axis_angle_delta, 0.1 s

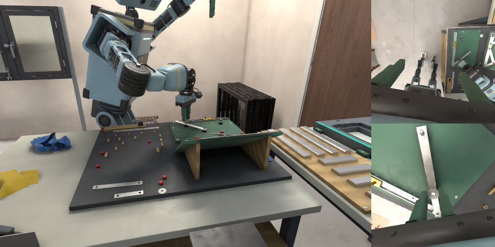R 361 -259 73, 0 0 -100, -50 -87 0, 22. L 483 16 556, 0 0 -100, 0 -100 0, 110. Base. Camera 419 -1247 445, -6 92 -38, 100 6 0

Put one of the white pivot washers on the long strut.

right position: -0.1 0.1 -0.7; rotation: 0.01 -0.02 1.00 2.5; gripper: 0.0
left position: 0.0 0.0 0.0
